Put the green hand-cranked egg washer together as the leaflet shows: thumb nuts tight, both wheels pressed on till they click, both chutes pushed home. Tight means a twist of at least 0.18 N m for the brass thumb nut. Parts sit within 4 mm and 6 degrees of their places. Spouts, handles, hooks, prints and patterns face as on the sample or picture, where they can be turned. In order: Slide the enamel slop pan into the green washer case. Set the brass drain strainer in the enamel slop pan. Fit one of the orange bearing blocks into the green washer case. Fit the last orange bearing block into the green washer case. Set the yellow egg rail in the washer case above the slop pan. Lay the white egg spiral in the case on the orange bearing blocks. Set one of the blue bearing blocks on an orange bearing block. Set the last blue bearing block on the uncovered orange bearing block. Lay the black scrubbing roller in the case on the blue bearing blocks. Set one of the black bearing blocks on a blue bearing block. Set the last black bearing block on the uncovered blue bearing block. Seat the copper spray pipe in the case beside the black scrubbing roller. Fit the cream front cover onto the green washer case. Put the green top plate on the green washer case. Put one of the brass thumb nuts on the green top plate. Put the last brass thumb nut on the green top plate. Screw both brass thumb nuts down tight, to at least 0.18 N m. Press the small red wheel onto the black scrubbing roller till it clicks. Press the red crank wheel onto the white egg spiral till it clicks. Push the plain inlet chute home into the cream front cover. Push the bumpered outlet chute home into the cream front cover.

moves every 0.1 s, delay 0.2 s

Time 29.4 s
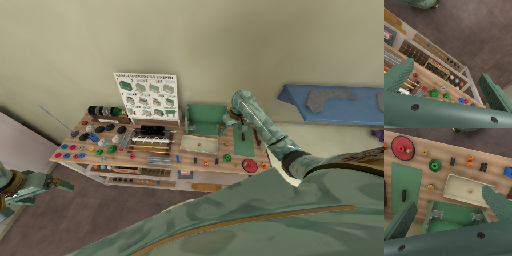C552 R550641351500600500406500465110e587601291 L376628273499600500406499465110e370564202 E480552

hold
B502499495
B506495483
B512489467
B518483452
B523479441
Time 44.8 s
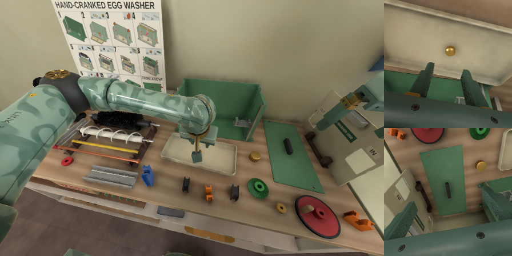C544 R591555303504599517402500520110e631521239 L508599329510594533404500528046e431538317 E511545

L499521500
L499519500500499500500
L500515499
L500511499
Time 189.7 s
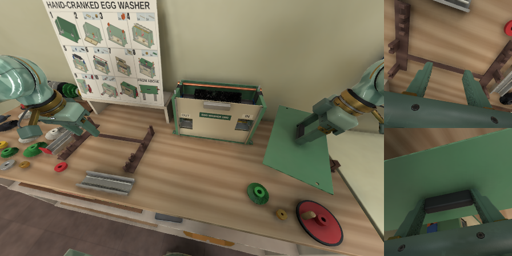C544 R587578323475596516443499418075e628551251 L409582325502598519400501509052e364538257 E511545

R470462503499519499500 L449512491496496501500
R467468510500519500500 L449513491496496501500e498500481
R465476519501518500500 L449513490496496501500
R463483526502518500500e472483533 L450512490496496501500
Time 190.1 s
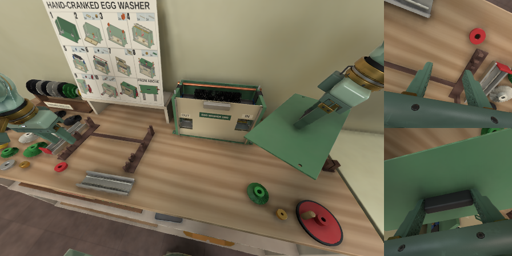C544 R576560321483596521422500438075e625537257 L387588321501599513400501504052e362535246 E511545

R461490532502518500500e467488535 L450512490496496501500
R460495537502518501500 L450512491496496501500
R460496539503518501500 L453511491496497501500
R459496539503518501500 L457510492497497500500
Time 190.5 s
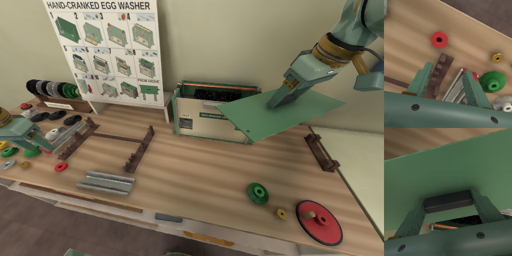C544 R561553331490596526407501462075e614529271 L365593317501600507400501498052e362535241 E511545

R460496539503518500500 L465508493498497500500
R460497538503518500500 L472506494498498501500
R462497537503517501500 L480504496
R465498534503515501500 L487503497499499501500
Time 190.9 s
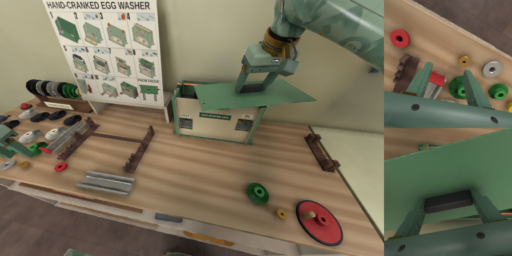C544 R544552348498595530401501489075e595524284 L347598314501600502400501493052e362535242 E511545

R471501528502513500500 L494501498
R477504521502510500500
R487508512502505500500
R496509505501502500500
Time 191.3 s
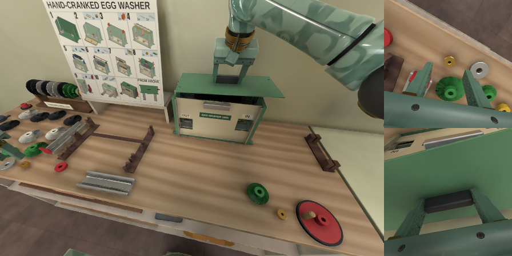C544 R529552363505594533401501513075e571521291 L341600312500600500400500492052e362536243 E511545

R500505501
hold
R500499499
hold
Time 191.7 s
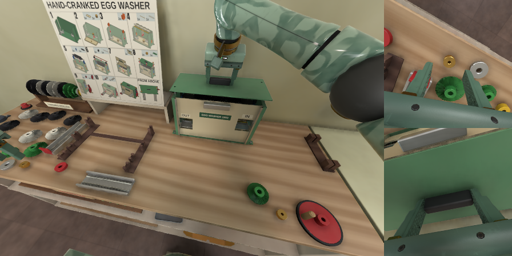C544 R525556366507594533402500518075e565523292 L341599312500600500400500492052e362536243 E511545

hold
hold
R500501498 L499506500
R500504498 L498513500
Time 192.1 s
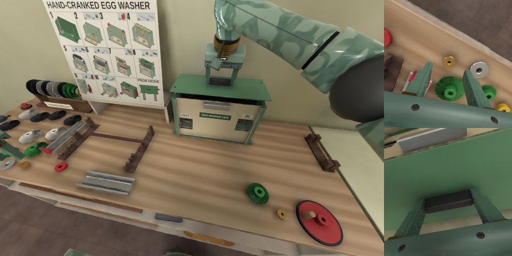C544 R525556366507594533402500518075e565523292 L341599312500600500400500492052e362536243 E511545

R500506499 L498519500
R500505499 L498521500
R500504499 L499519500
R500504499 L500515499
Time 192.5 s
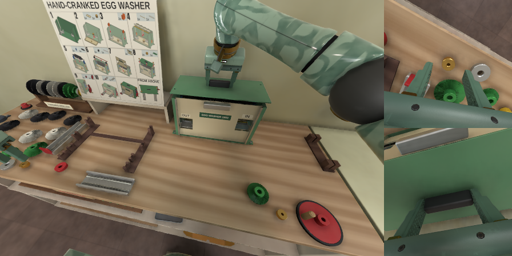C544 R525559366506594533402500518075e566524292 L340605313500600500400500492052e362536245 E511545

R500505498 L500512499
R500504498 L500508500
R500501499 L500504500
R500499499 L500501499
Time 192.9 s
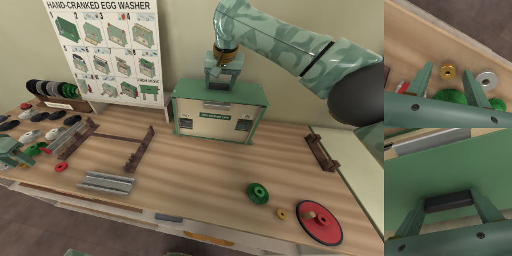C544 R525561366506594533402500518075e567526293 L340612313500600500400500492052e362537247 E511545

hold
hold
R500500500500500500519 L500499499500499500460
L500499499500499500460
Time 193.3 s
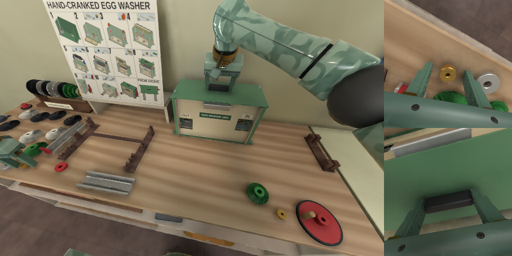C544 R525562366506594534402500518075e567526293 L340613313500600500400500492052e362537247 E511545

L500499499500500500460
L501499500500500500490
R500498499 L501498500500500500490
R500492498 L500493500500500500490
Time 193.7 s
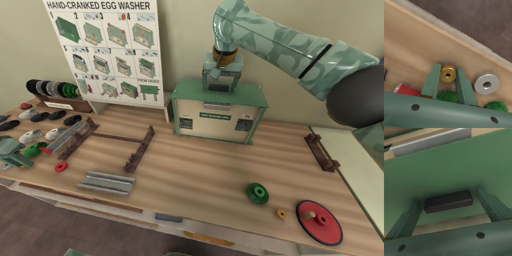C544 R525562366506594533402500518094e567526293 L340613313500600500400500491025e362537247 E511545

R501486496 L501486500e499502497
R502482490500497501500 L508479502
R505482483500493501500 L517475505
R510489476499489501500 L530477509
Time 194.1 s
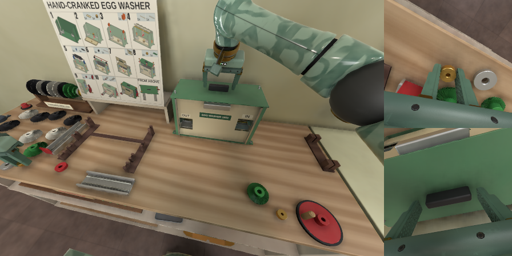C544 R525559365506594533402500518094e567525292 L341609313500600500400500491025e362538246 E511545

R514497471498485501460 L540480513
R515502467497482502460 L546482515
R516502465497481502472 L548482516
R516502463497481502500 L549482516
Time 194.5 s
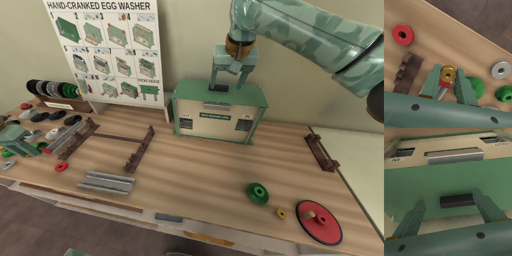C544 R530555355499594533400499499064e579523290 L354600318499600500400499491025e362537246 E511545

R515503463497481502500 L549481516
R515504464497481501500e532514485 L550481516
R515505465498481501500 L549481516
R515506466498481502500 L548482516
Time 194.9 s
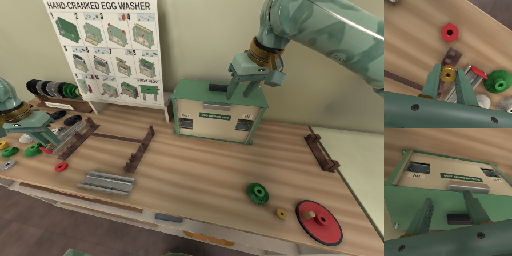C544 R536556340488595528404496472051e596527284 L375592325499600500400499491025e363538252 E511545

R515507465498481503500 L549481516
R515510466499481503500 L549481516
R514513467500481503500 L549481516
R514515468501481503500 L549482516e518498537
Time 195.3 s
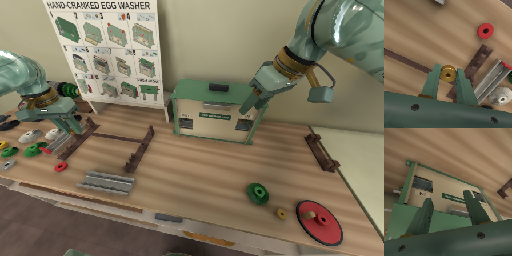C544 R542559325478595522415492447051e608534277 L396584332499600500400499491025e366540265 E511545

R513517468501481503500 L549482516
R513519469501481504500 L549481516
R512520470502481504500 L548481516
R511522471503482505500 L549481516
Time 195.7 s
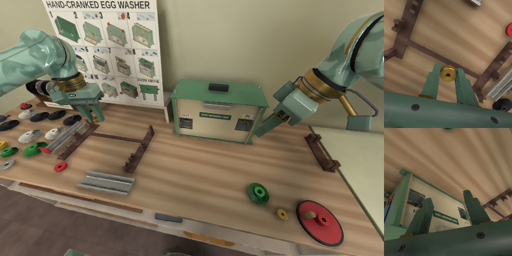C544 R548565312468593516434490426051e619542267 L417577339499600500400499491025e374540281 E511545

R511524472503482505500e515528467 L549481516
R512524472503482505500e513526465 L549481516
R512524472503482505500 L549481515
R511524472504482505500 L548482515
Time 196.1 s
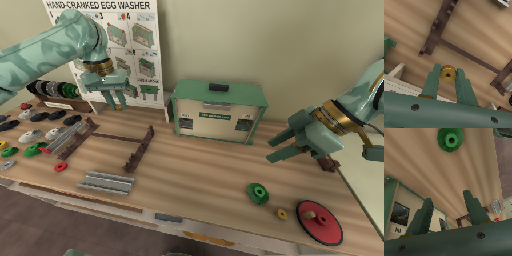C544 R553575300458590510457490410051e626554254 L437569347499600500400499491025e387536296 E511545

R511524472504482505500 L548482516e541488523
R511524472503482505500 L549481516e545488521
R512524473503482505500 L548481516e548487518
R511522474504483505500 L545482515
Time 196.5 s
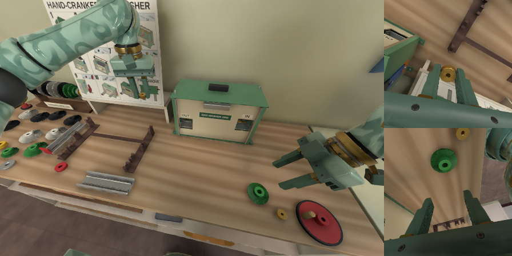C544 R558585288449586503482493402051e631561237 L458561353499600500400499491025e404529307 E511545

R510520475504484504500 L542485513
R509517479503487504500 L535490511
R507514483502490503500 L527496510
R505510488501492502500 L516503506
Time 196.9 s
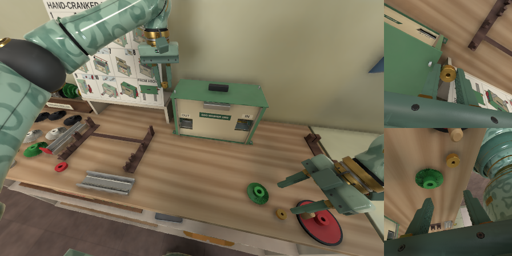C544 R562595278443582494507498400051e634561223 L477554360499600500400499491025e425523314 E511545

R503506492501495501500 L507508502
hold
R500500498500499500500 L499502500
hold
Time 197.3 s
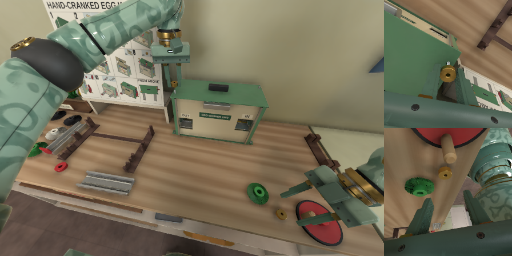C544 R564599273442581490516500401051e635559217 L484556362499600500400499491025e433523315 E511545

hold
hold
hold
R500507500 L500502498
R500514499 L500504497
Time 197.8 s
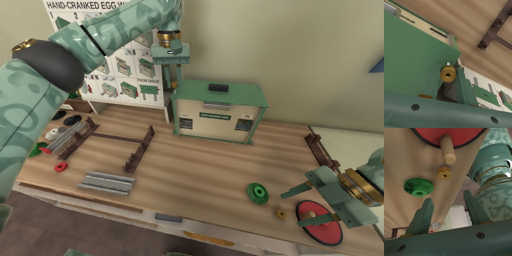C544 R564599273442581490517500401051e635558217 L483556362500600500400500491025e433524315 E511545

R499519499 L500505498
R499521499 L500505499
R500520499 L500505499
R500516500 L500505499
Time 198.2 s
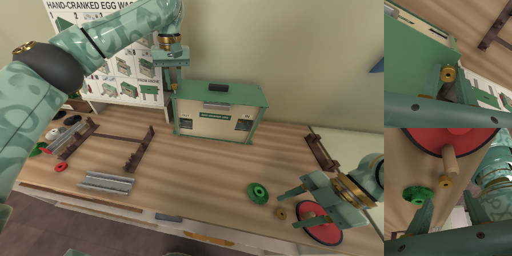C544 R564605273441580490517500401051e634561217 L483558362500600500400500491025e432525315 E511545

R500512500 L500504499
R500509499 L500504500
hold
R500501500
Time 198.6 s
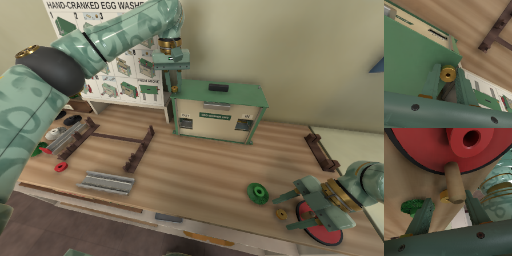C544 R564612273442580490517500401051e633564216 L483561362500600500400500491025e432526315 E511545

hold
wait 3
R500499499500500500460
R500499499500500500460
R500500500500500500460
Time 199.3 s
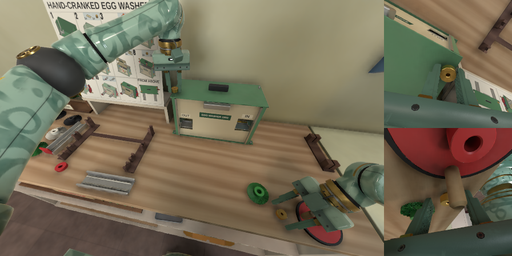C544 R564613273442581490517500401051e633564216 L483561362500600500400500491025e432527316 E511545

R500500500500500500476
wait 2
R500496500
R500490500
R500482503500501500500
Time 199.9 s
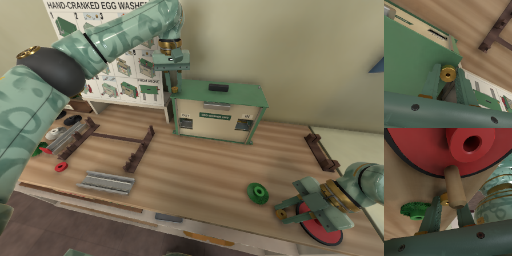C544 R564612273442581490517500401024e633564216 L483561362500600500400500491025e432527316 E511545

R500475509500502500500
R501470519500504500500
R502469531500507500500
R502468539500510500500
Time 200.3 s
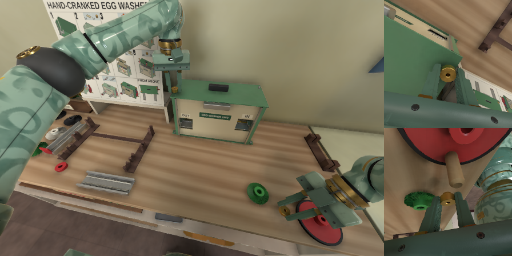C544 R564606275442581491515500401024e634562218 L483561362500600500400500491025e432527316 E511545

R502467543500511500500
R502467544500511500500
R503467545501511499500
R503467544501511499500
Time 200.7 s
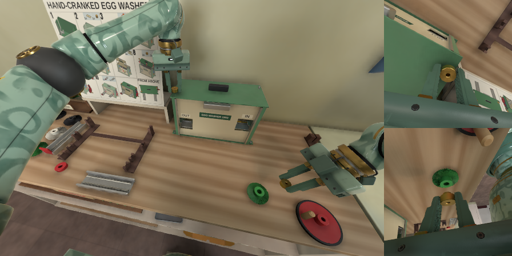C544 R565592290441581498503499400024e632564230 L483561362499600500400500491025e432527316 E511545

R503466544501511500500
R503466545501511500500
R503466544501511500500
R503467544500511499500
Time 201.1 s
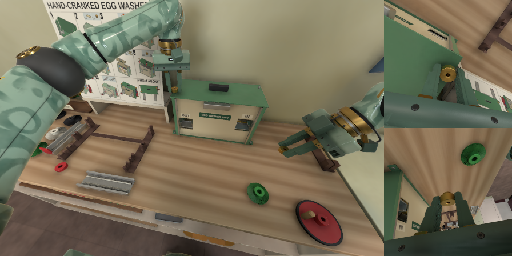C544 R567578309443582507487499401024e628561245 L483561362500600500400500491025e432527316 E511545

R503467545500512499500
R503468546501512500500
R503470546501512500500
R501474548501512500500
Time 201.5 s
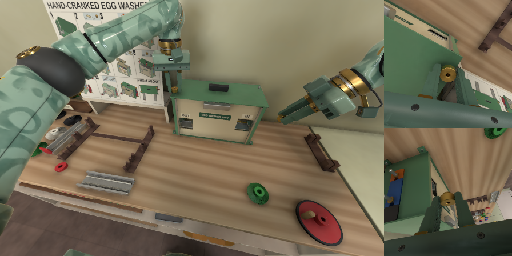C544 R568564328445582516471499404024e622553261 L483561362500600500400500491025e432527316 E511545

R499478551501512500500
R497486551502512500500
R495495550502511500500
R494503544502509501500
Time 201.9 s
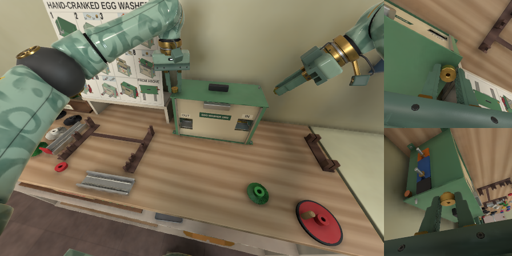C544 R568552349449582525456499410024e611543274 L483561362500600500400500491025e432527316 E511545

R495509535501507501500
R498512523501506500500
R499513512
R500510504501501500500
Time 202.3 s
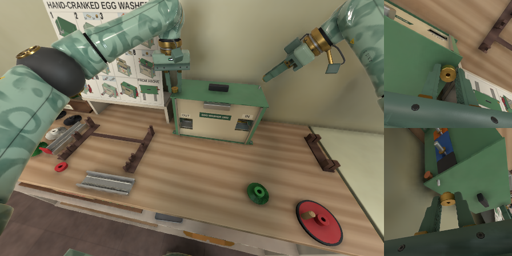C544 R566552367451581532445499417024e598538284 L484561362500600500400500491025e432527316 E511545

hold
hold
hold
hold
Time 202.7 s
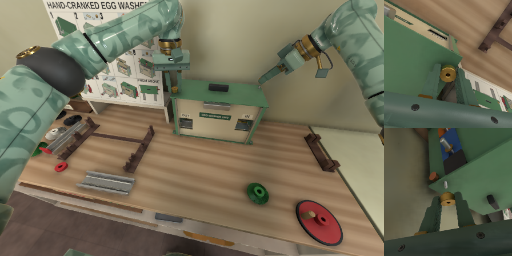C544 R566556370452581534442500418024e596539285 L483561362500600500400500491025e432527316 E511545

hold
R500501500
hold
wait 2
R500502499
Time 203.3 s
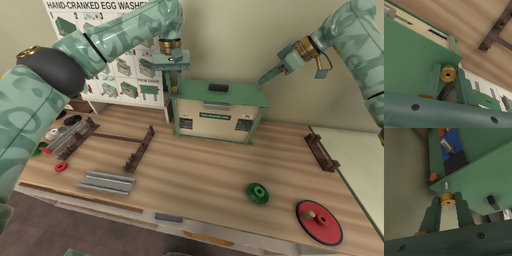C544 R566556371452581534442500418024e596540285 L483561362500600500400500491025e432527316 E511545

R500506499
R500507500
R500506500
R500506499
R500506499
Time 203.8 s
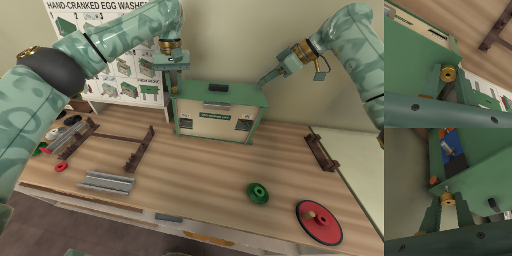C544 R566558371452581534442500418024e596541285 L483561362499600500400500491025e432527316 E511545

R500504500
hold
hold
R500500501500521500500 L500500499500522500500
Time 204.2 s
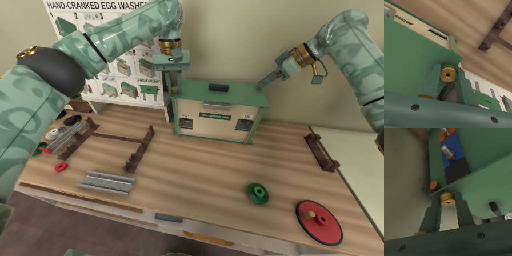C544 R566561370452581534442500418024e597543285 L483561362500600500400500491025e432527316 E511545

R501500501500543500500 L500500499500543499500e503515503
R502500501500554500500e518508488 L500500499500553500500e503513502
R502501501500556500500 L500500499500556500500e501505501
R502501501500558501500 L500500499500559500500e501501501
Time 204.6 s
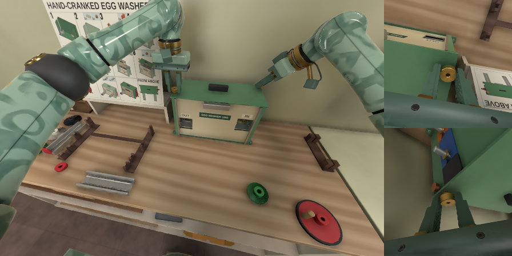C544 R566561371470581550415501447024e602545281 L483561362500600500405500531025e432530316 E511545

R501501500500559501500 L500500499500560500500e500500500
R502501500501560500500 L499500500500560500500e501500501
R501501500501559500500 L499500500500559500500e499499500
R501500500501552500500 L499500500500552500500
